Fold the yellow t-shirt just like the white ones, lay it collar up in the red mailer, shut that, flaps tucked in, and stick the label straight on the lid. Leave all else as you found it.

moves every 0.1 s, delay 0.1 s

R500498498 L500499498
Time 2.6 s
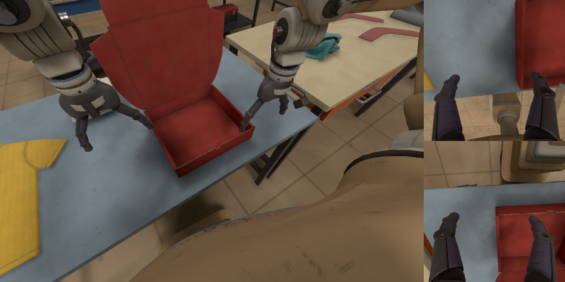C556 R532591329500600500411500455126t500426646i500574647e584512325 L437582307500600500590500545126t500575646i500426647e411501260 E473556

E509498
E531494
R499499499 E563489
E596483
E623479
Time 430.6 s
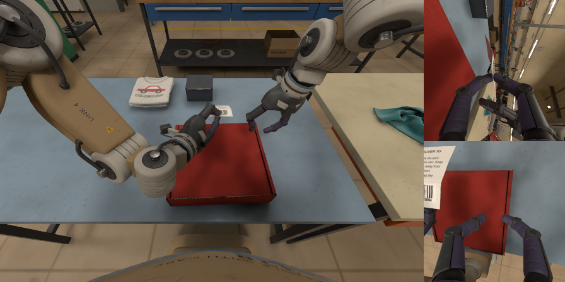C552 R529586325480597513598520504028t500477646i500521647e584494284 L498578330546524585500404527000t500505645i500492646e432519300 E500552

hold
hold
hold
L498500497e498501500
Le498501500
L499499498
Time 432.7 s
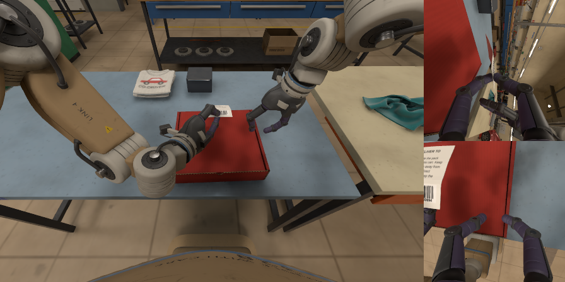C552 R529585325479597513598520504028t500477646i500521647e584494284 L498578330546524585500404527000t500505645i500492646e432519300 E500552

hold
hold
hold
R499498503501500499500 L499502495e500500500
R498498507 L499505492e504496499
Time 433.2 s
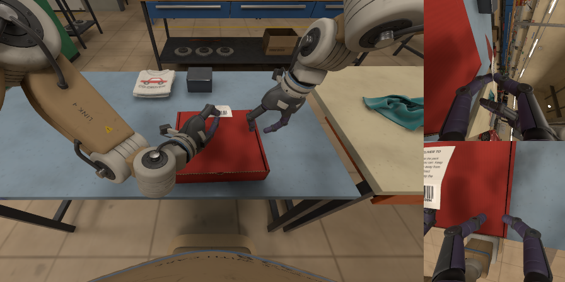C552 R528585326480597514598519504028t500477646i500521647e583494284 L498579329546524585500404527000t500505645i500492646e433518300 E500552

R498497510502499498500 L499507490500499500500e506499499
R498497510502499498500e492504506 L499508489e507502499
R497497511502499498500e492507507 L499509489e508503499
R495498512503499498500e490506507 L499510490500499500500e508505500
R495498512503499497500e487504506 L499511491e506509501
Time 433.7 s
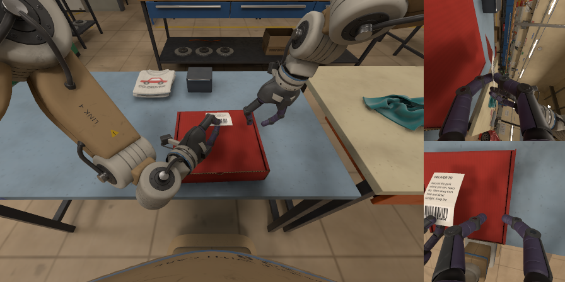C552 R527585333484597517599516506028t500477646i500522647e579496286 L498584324545524586499404527000t500505645i500492646e439517298 E500552

R494498511503499497500 L499512492e504511503
R493498510503499497500 L499512494
R493498510503499497500 L499511496500499500500
R492499508503499497500 L499511498e500513504
R491499506503499497500 L499510499e495513505
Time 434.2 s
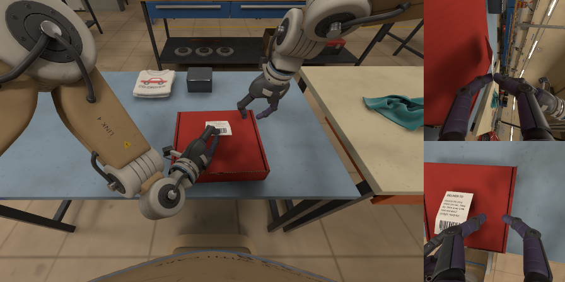C552 R524585339488597521599510509028t500477646i500522647e571496288 L498590323545524586499404527000t500505645i500492646e443522298 E500552

R490499504503499497500 L499509499
R489499503502499498500 L499507499499500500500
R487499502502499498500 L499505498498500501500
R485500502502499498500 L499503498497500500500e485508506
R483501502502499498500 L500502498496500500500
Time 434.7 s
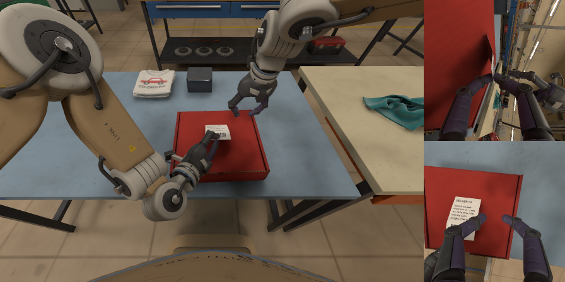C552 R518585341492597524599505511028t500477646i500522647e562496289 L498594323544526586499404529000t500505645i500492646e441526300 E500552

R482502502502499499500 L500503498495500500500
R482502502502499499500 L499503498495500500500
R483503501502499498500 L500503497494500500500e477514505
R483503501502499498500 L501502498494500499500e470520505
R484503501502500499500 L500502499494501499500
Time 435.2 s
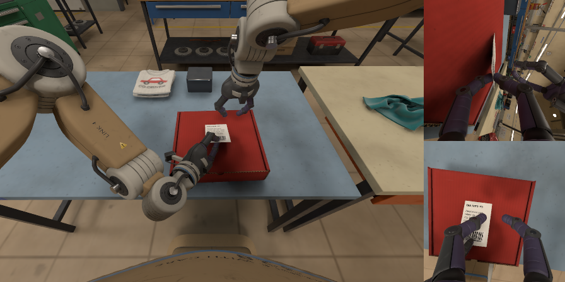C552 R508587343495596527599502513028t500477646i500522647e552499290 L498597322544535583499408540000t500505645i500492646e429535303 E500552

R487504500502500499500 L500502499494501499500
R489504500502499499500 L501502498493500499500
R491504500501499499500e490510503 L502501498493500500500
R492505500e492512505 L501501499494501500500
R493507499e493511504 L502500499495501499500
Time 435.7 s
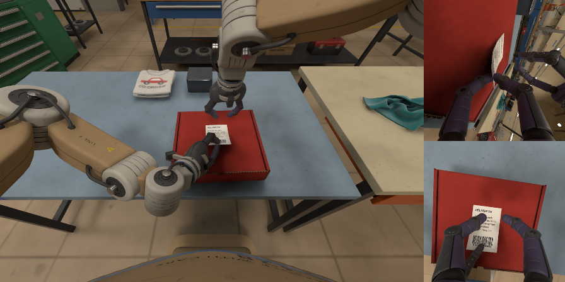C552 R502591344497596529599499514028t500477646i500522647e546503291 L498599321544547577499415552000t500505645i500492646e411558299 E500552

R494507499e493510503 L501499500496500499500
R495508498e494511504 L501499500496500499500
R496508498e495511504 L500499500496500499500
R497508499e496511504 L500499500497500499500
R497507499e497510504 L500499500497500499500
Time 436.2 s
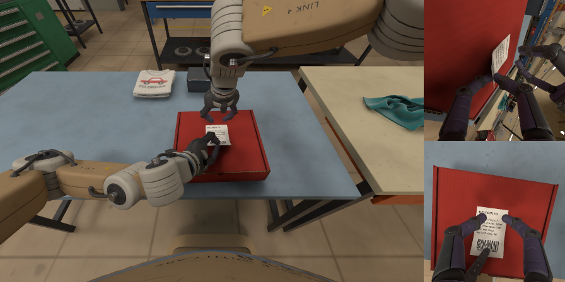C552 R499595344497596529599499514028t500477646i500522647e544508292 L498600322544553573499419559000t500505645i500492646e407584284 E500552

R499503499e498507503
L500500500
L501499500
hold
hold
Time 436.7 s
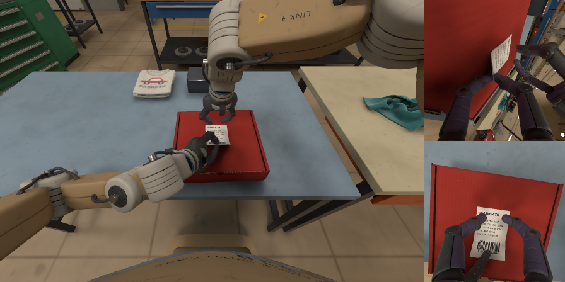C552 R499596344497596529599499514028t500477646i500522647e543509293 L498600322545553572498420560000t500505645i500493646e407589280 E500552

hold
L502499498
hold
hold
L502499498
